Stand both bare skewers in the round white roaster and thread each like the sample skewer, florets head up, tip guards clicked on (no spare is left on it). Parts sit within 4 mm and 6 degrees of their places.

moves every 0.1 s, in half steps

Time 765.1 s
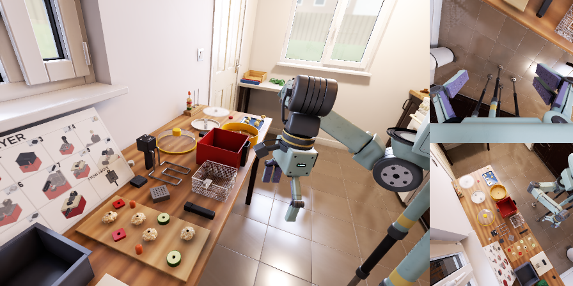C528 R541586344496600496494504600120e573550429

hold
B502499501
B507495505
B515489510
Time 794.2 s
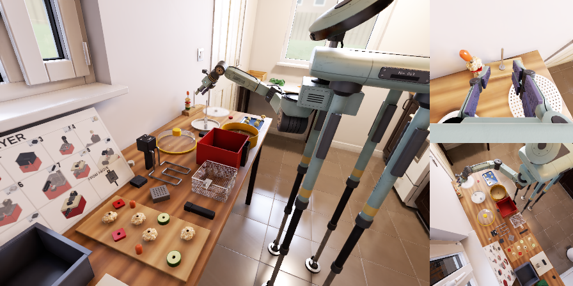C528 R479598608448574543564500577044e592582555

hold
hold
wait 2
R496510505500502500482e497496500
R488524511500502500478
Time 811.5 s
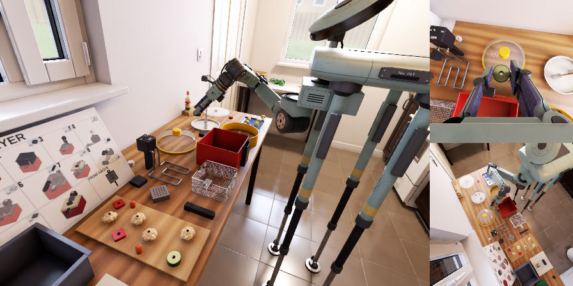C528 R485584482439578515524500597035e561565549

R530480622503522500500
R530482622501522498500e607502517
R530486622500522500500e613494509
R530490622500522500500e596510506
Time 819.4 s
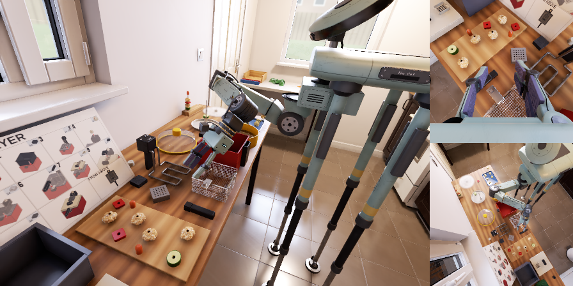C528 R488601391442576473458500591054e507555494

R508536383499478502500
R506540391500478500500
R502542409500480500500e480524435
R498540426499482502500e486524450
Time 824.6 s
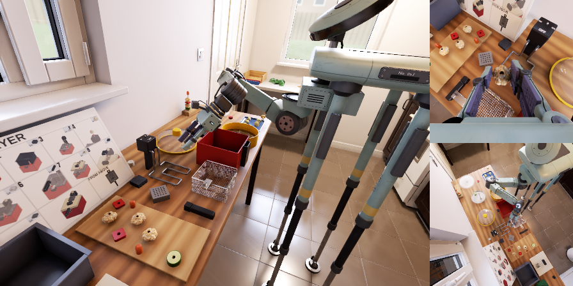C528 R478593422437576485477500597036e523556521

R512488625501520498500e581516584
R516490626500520500500e589522580
R522490629502520501500
R526490624503518500500
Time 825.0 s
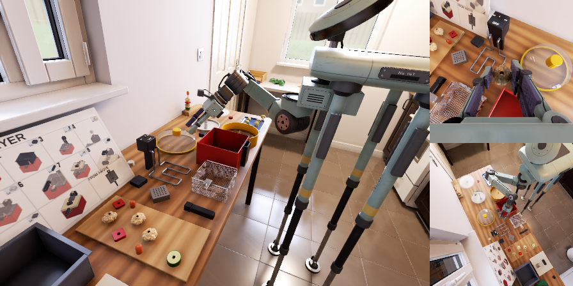C528 R481590446435576493490500599036e543561539

R531492620501518498500
R537494625501520498500e615538555
R541494624500520500500e621540544
R545496619500518500500e623548535
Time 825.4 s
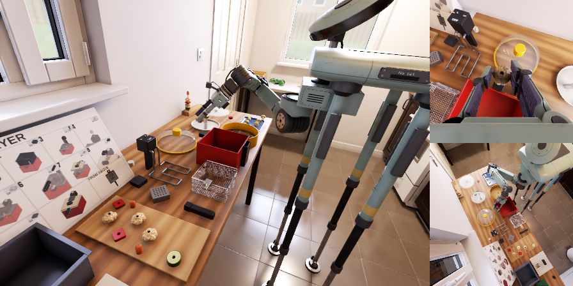C528 R489588476435576503505500600036e567569551

R547496620501518498500e621552526
R550498620501518498500e616552512
R548498619500518500500e614554502
R545498622500518500500e610554494
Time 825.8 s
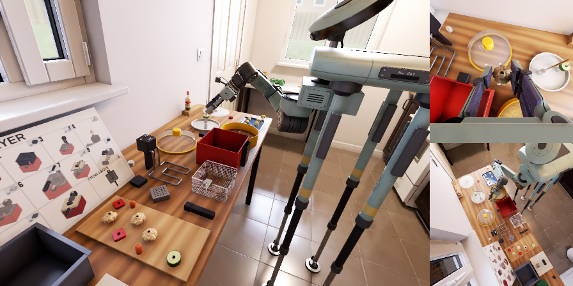C528 R498588498436576510516500599036e593581555

R537498623501518498500e591546489
R530500622501518498500e574540485
R520498622500514500500e559534484
R512498615500510500500
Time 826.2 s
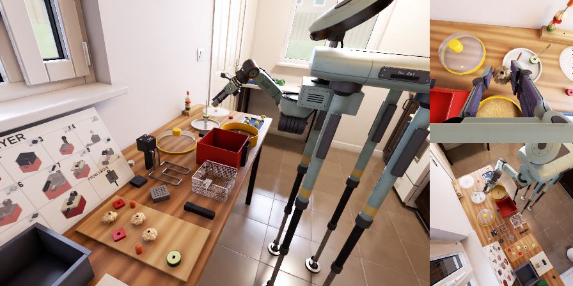C528 R505587525438576518528500596036e610591552

R503500611
R493500610503504500500
R484500595
R481500580e493500502
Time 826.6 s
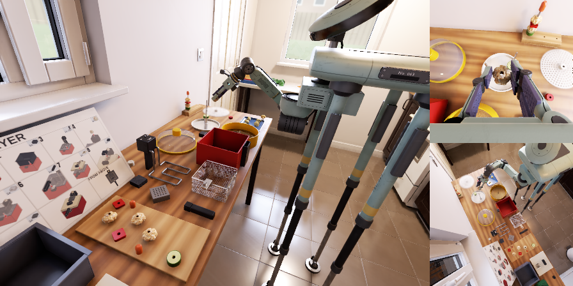C528 R505587552439576521532500595036e613596551

R483500559e493496502
R488498537e493496502
R492498519
R494500511
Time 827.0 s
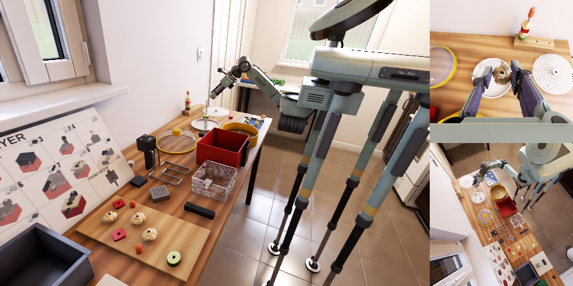C528 R502587561439576521532500595036e612595551

hold
hold
hold
hold
hold
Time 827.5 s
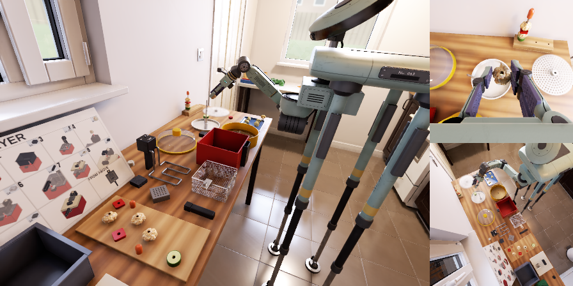C528 R502587562438576521532500595036e611595551

R487500503
R474502507
R462506513
R457512514
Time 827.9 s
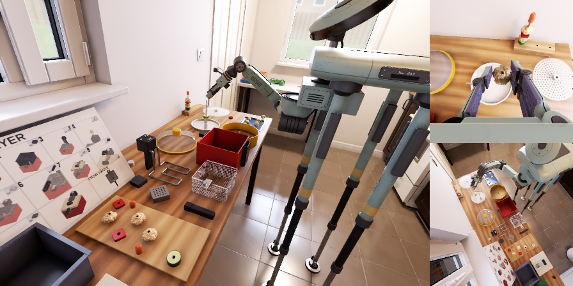C528 R495588563439576521532500595036e607594552

R472520509
R490528502
R500540500
R502552501e515532491
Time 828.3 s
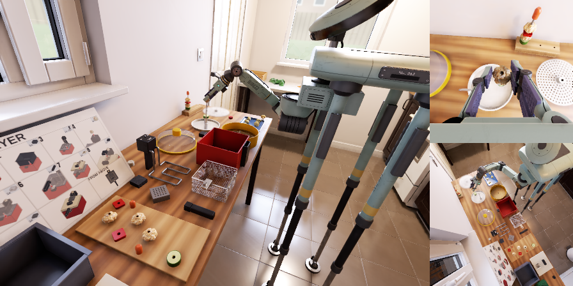C528 R493595564439576521532499595036e605598552

R500570500e520540488
R500578500
R500570500
R500560500
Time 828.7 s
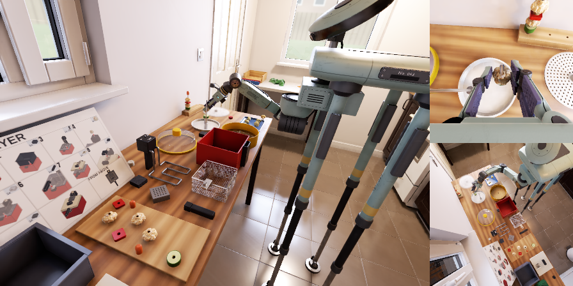C528 R493611564438576521532500595036e609608549

R501538498
R501522498
R500508500
hold
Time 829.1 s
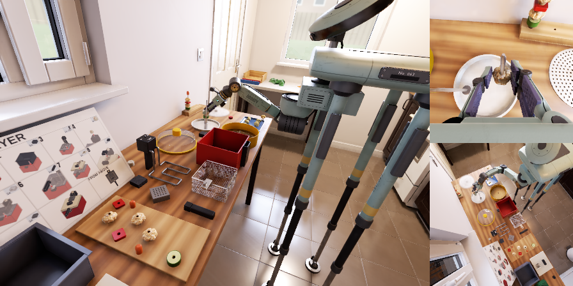C528 R493615564438576521532500595036e610612548

hold
hold
R500500500500500500510
hold
hold
